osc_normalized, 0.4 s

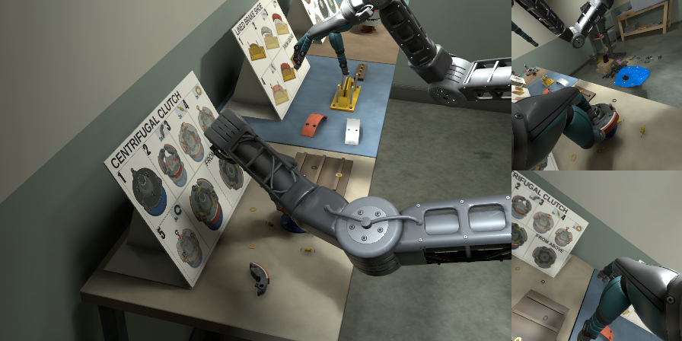R 574 -276 260, 0 0 -100, 100 0 0, 96, tips 15 -12 123, 21 106 124, 4 106 125, -13 107 122. L 563 40 85, -16 5 -99, 44 90 -2, 4, tips 16 -34 123, 16 -61 125, 7 -45 63, -10 -43 56. Base. Camera 290 990 802, 28 -79 -55, -94 -34 1

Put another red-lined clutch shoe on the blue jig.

[0.000, 0.000, 0.000, 0.000, 0.000, 0.000, -1.00, 0.000, 0.000, 0.000, 0.000, 0.000, 0.000, 0.000, 0.000, 0.000, 0.000, 0.000, 0.000, 0.000, -0.002, -0.060, -0.014, -0.001, 0.014, 1.00, 0.000, 0.000, 0.000, 0.000, 0.000, 0.000, 0.000, 0.000, 0.000, 0.000, 0.000, 0.000, 0.000, 0.000, 0.000]
